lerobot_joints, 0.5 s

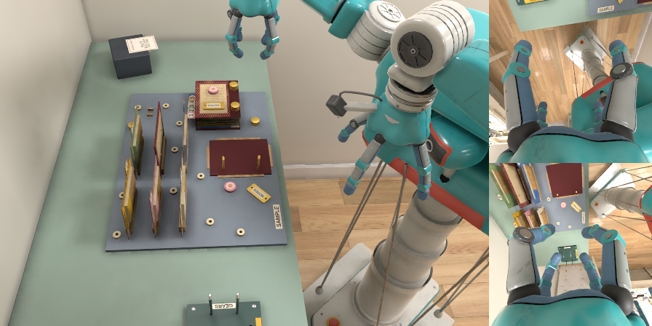R joints 98 91 -53 112 125 -115 -37, 324 -357 421, 0 1 -100, 0 100 1, 56, tips 0 -38 123, 31 0 123, 0 31 123, -31 0 123. L joints 117 24 -63 82 -64 103 -1, 353 -36 396, 0 0 -100, 0 -100 0, 126, tips 0 73 123, 73 0 123, 0 -73 123, -73 0 123. Torso joints 443. Base. Camera 804 143 883, -45 -48 -75, -75 66 3
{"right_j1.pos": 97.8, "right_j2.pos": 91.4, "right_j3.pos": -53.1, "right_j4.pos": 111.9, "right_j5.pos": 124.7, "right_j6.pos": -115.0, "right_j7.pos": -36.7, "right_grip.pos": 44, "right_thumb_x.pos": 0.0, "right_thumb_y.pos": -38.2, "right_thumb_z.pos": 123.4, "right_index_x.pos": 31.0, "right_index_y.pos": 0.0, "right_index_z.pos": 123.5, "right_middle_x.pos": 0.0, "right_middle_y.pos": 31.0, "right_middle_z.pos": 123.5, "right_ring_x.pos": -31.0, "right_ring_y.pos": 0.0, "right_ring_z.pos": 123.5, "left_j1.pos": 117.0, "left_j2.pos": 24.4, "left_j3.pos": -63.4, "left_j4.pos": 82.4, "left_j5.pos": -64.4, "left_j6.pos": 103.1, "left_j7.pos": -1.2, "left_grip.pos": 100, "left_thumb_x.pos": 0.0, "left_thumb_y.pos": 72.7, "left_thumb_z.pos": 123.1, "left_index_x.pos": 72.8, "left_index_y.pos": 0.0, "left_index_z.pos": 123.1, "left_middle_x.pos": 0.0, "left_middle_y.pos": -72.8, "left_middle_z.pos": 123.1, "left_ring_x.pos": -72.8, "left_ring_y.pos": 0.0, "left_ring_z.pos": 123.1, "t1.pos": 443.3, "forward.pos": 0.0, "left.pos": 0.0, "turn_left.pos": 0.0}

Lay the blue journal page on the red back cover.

{"right_j1.pos": 95.8, "right_j2.pos": 91.3, "right_j3.pos": -52.5, "right_j4.pos": 111.4, "right_j5.pos": 123.3, "right_j6.pos": -114.3, "right_j7.pos": -35.1, "right_grip.pos": 26, "right_thumb_x.pos": 0.0, "right_thumb_y.pos": -27.0, "right_thumb_z.pos": 122.2, "right_index_x.pos": 22.9, "right_index_y.pos": 0.0, "right_index_z.pos": 121.5, "right_middle_x.pos": 0.0, "right_middle_y.pos": 22.9, "right_middle_z.pos": 121.5, "right_ring_x.pos": -22.9, "right_ring_y.pos": 0.0, "right_ring_z.pos": 121.5, "left_j1.pos": 117.0, "left_j2.pos": 24.4, "left_j3.pos": -63.4, "left_j4.pos": 82.4, "left_j5.pos": -64.4, "left_j6.pos": 103.1, "left_j7.pos": -1.2, "left_grip.pos": 100, "left_thumb_x.pos": 0.0, "left_thumb_y.pos": 72.7, "left_thumb_z.pos": 123.1, "left_index_x.pos": 72.8, "left_index_y.pos": 0.0, "left_index_z.pos": 123.1, "left_middle_x.pos": 0.0, "left_middle_y.pos": -72.8, "left_middle_z.pos": 123.1, "left_ring_x.pos": -72.8, "left_ring_y.pos": 0.0, "left_ring_z.pos": 123.1, "t1.pos": 443.4, "forward.pos": -0.2, "left.pos": 0.0, "turn_left.pos": 0.0}
